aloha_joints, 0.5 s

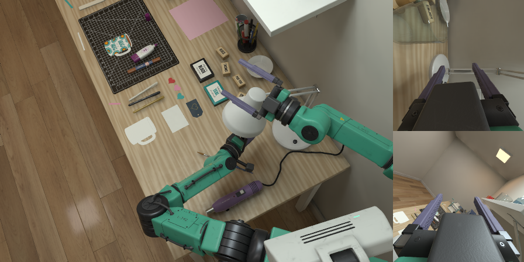R joints 95 4 -86 77 -54 -2 108, 451 307 547, 30 95 11, 71 -30 64, 80. L joints -1 71 -31 113 118 10 33, 531 245 134, 88 -40 -24, 22 -11 97, 69. Torso joints 781. Camera -66 151 1423, 36 21 -91, 31 -95 -10
[-0.021, 1.240, -0.535, 1.976, 2.054, 0.183, 0.569, 0.86, 1.663, 0.063, -1.506, 1.341, -0.942, -0.029, 1.886, 1.00, 0.781]

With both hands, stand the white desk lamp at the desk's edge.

[-0.037, 0.879, -0.566, 1.966, 1.581, 0.568, 0.406, 0.93, 1.989, 0.027, -1.899, 1.602, -0.058, -0.664, 2.171, 1.00, 0.782]
